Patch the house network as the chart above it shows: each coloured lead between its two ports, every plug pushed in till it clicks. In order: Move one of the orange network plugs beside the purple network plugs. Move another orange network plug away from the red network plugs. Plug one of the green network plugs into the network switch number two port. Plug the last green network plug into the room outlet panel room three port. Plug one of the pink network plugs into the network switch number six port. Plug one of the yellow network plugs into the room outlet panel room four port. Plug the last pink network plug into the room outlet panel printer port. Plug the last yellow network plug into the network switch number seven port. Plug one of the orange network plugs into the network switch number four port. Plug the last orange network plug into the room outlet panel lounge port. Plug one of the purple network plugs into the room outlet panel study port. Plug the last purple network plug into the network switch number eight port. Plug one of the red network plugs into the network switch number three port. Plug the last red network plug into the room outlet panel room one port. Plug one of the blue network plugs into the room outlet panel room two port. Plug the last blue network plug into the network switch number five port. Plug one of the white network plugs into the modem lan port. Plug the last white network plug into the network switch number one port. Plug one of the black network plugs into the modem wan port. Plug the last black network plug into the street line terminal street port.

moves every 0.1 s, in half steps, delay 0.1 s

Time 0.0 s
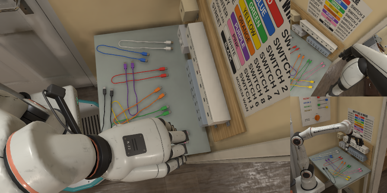C571 R492625264500600500597500524137t521485675i530648677m506649678r482650673l460647646e375591298

hold
R500496500
R500488500e500488500
R500476500e500474500
R499466498e498464501
R497456499e500460500
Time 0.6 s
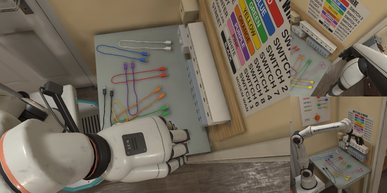C571 R492621264500600500597500524137t521485675i530648677m506649678r482650673l460647646e375589298

R498448501e502458499
R500446500e502458499
R500454500e502458499
R500460500e500458500
R500458500e500458500
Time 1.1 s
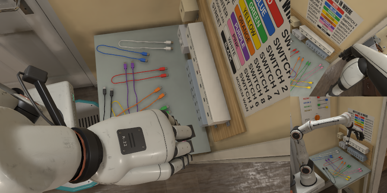C571 R492608264500600500597500524137t521485675i530648677m506649678r482650673l460647646e375578297

R500458500e500460500
R500460500e498460501
R498460501e498458501
R498458501e498458501
R500458500e500458500
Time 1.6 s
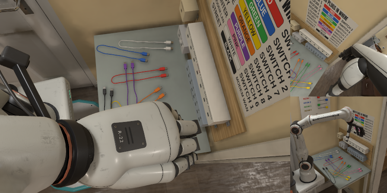C571 R492597264500600500597500524137t521485675i530648677m506649678r482650673l460647646e375566297

R500458500e500460500
R500458500e500460500
R499460498e500460500
R499462498e500460500
R498458501e500458500
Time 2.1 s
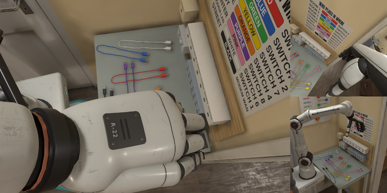C571 R492585264500600500597500524137t521485675i530648677m506649678r482650673l460647646e375553297

R498462501e498458501
R500474500e496460502
R500484500e496476502
hold
hold
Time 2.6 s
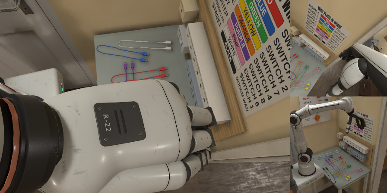C571 R492579264500600500597500524137t521485675i530648677m506649678r482650673l460647646e375545298

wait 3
Rm500499500
Ri498500500m500483501r500491501l500499501
Ri495500500m501438481r500454496l502475509
Ri493500499m502419447r502414462l507431500
Ri494500499m503438436r503424433l510412463
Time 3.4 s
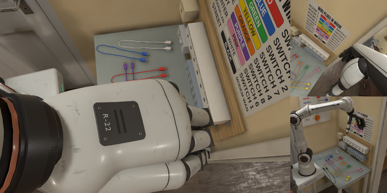C571 R492578264500600500597500524131t521485675i528648677m506624677r482634674l461641649e375545298

Rm502475453r503460430l507440435
Rr501492459l502479442
Rm500498491r501499486l500500472
Rm500500494r500500497l501500496
Rr500500498l501500497
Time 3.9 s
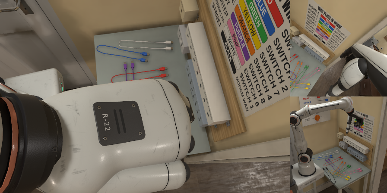C571 R492578264500600500597500524100t521484675i522648676m508561608r486557596l469555587e375545298

Rt500501500i500495501
R502506499498500501500t500506501i500486502
R507514501496502502500t500512501i500482502
R516536505492506507500t500515501i500484501
R526560511487508509500t500513500i500487500
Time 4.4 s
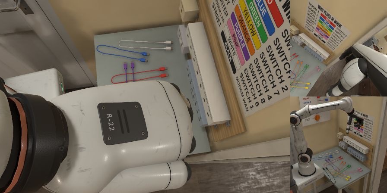C571 R493580264500600498597501523087t522491676i522635678m509562606r486557594l470555585e375545297

R538582520480508509500t500512500i500488500
R548600533474508507500t500513500i500488500
R554606541469504501500t500513500i500488500
R560608543467496493500t500512500i500488500
R560610543467486486500t500511500i500488500
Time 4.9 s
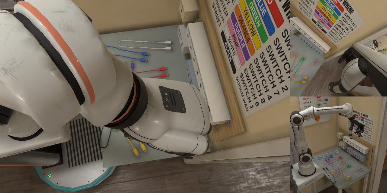C571 R504603269490597479598513515055t522512677i522614678m509562606r486557594l470555585e378545294

R555612538470478482500t500510500i500488500
R547614536476470481500t500510500i500488500
R539618534481464481500t500510500i500488500
R523622531482460480500t500510500i500488500
R509622529485456481500t500511500i500494500
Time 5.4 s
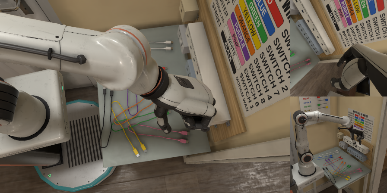C571 R520634277509589454594507533030t522528677i522596678m509562605r486557594l470555585e385545292

R499596523490464485500t500511500i500495500
R498552513496480488500t500511500
R498520508501488493500t500501499i500495499
R495518507500490496500t500499500i500499500
R496520509498492496500t500499500
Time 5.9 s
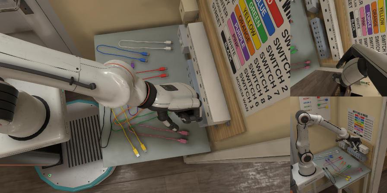C571 R522654282531582452583502556011t522542676i522586678m509562605r486557594l470555585e389545292

R497518506498492496500t500507499i500496499m500500499r500500499l501500499
R498516505498494496500t500501500i500501500
R497518506499492498500i500501500m500500501r501500500l501500500
R496520509497490499500t500503500i500497499m500500499r500500499l500500499
R496520509499490498500t500502500i499502500m500500501r500500501l500500501
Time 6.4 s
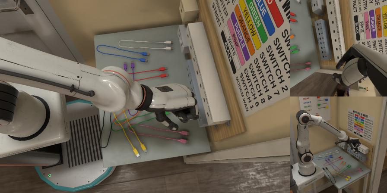C571 R522658284536580452579501561010t522543676i523586678m509562605r486557593l470555584e391545292

R498518508499490498500t500504499i500497499m500500499r499500500l500501500
R497516506499492498500t499500501i499504501m500500501r500500501l500500501
R497516506499492498500
R495530516497482495500t500499501
R491562541493458490500i500501500
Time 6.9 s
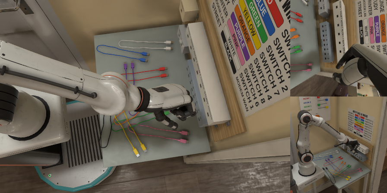C571 R522663286541578453574501567008t521546677i522586678m509562605r486557594l469555585e393545292

R483588566488436486500
R479588582488426486500
R475578589493424490500
R468576588494420494500
R460576581498420496500
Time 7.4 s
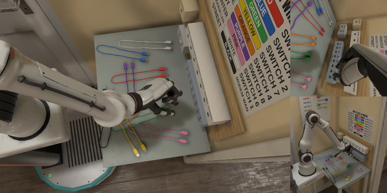C571 R520682305569569477527505596008t521546677i522587678m509562606r486557594l469555585e411549291

R449576573500422500500
R440578565504426503500
R432580555506432506500
R441578541507444505500
R466572530506462503500
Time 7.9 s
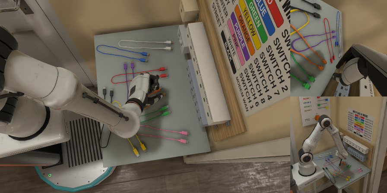C571 R505704327568568526459506591008t521546677i522587678m509562606r486557594l469555585e435561287

R488560520502480504500
R500540513
R502520508501498502500
R501506502
hold
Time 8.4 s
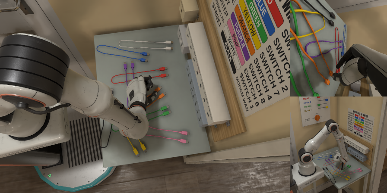C571 R501718334561568540443503582008t521546677i522587678m509562606r486557594l469555585e449573286

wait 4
R497498499
hold
hold
hold
R504512495
R511526494500502500500
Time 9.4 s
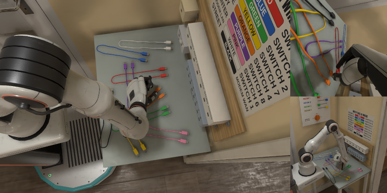C571 R501718334561568540443502582008t521546677i522587678m509562606r486557594l469555585e449573286

R514524501
R514514508
R516504512
R516504512
R511504508
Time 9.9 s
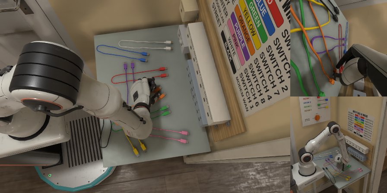C571 R505723335561569540443502582008t521546677i522587678m509562606r486557594l469555585e453578287

R501504502
hold
hold
hold
Rt500506500i500496500
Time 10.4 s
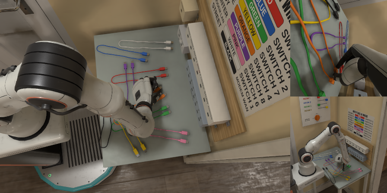C571 R507724336561568540443502582008t521546677i522587678m509562606r486557594l469555585e454579287

hold
Rt500506500i500495500
Ri500498500
Rt500504499i500496499m500500499r500500499l501500499
Rt500508497i501493497m500499495r500500496l501501496
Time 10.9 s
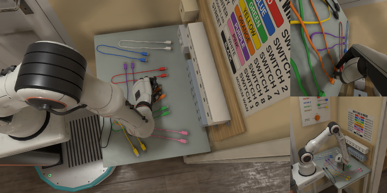C571 R507724336561568540443502582002t521550677i522584679m509562606r486557594l469555585e454579287

R500500500i501492497
Rt501506498i501494498m500500495r500500496l501501496
Rt501505499i501496499m500500495r500500496l501501496
Ri501495499r500500496
Rt501506499m500500496r500501497l500501497
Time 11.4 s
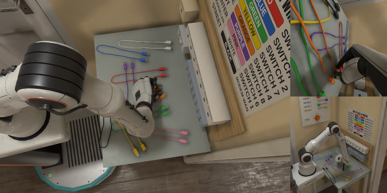C571 R507724336561568540443502582000t521551677i523583678m509562598r486557588l470557579e454579287

R497502499t501507498i501494498m500501496r500501497l500501498
Rt501508498i501493498l500501498
R497498499t501512497i501489497m500501496r499501497l500501497
R497492499t501513496i502487496m500501496r499501497l500501497
R497482499m500501496
